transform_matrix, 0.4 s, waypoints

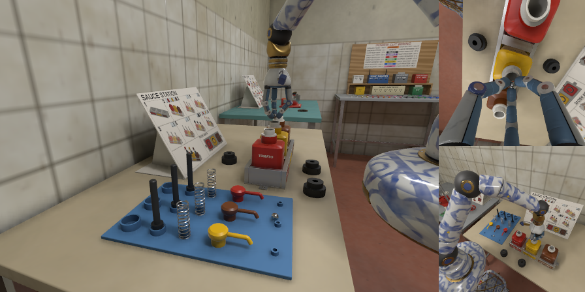R 448 -293 185, 0 1 -100, 97 -22 0, 11, tips 0 -12 146, 13 7 147, -12 6 147. Base. Camera 346 524 314, 34 -90 -29, -94 -35 -2
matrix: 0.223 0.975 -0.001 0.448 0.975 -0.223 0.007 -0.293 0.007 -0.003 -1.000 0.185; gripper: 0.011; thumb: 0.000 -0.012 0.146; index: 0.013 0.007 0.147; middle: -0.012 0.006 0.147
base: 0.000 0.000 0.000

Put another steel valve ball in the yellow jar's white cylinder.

matrix: 0.222 0.975 0.005 0.449 0.975 -0.222 0.001 -0.294 0.002 0.005 -1.000 0.181; gripper: 0.000; thumb: 0.000 -0.006 0.143; index: 0.003 0.002 0.142; middle: -0.003 0.002 0.142
